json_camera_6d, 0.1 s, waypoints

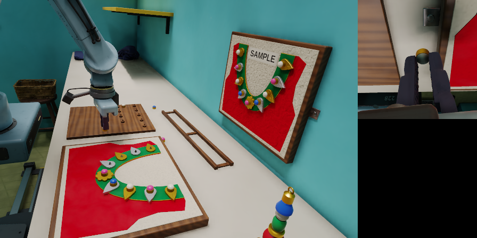R -228 13 698, -9 91 41, 51 40 -76, 13. Base. Camera 385, 8 -91 -41
{"arm": {"position": [-0.228, 0.013, 0.698], "rotation": [0.855, -0.146, 0.497, 0.511, 0.397, -0.762], "gripper": 0.013}, "base": [0.000, 0.000, 0.000]}

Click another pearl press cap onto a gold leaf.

{"arm": {"position": [-0.196, 0.034, 0.657], "rotation": [0.967, -0.018, 0.256, 0.239, 0.424, -0.874], "gripper": 0.000}, "base": [0.000, 0.000, 0.000]}
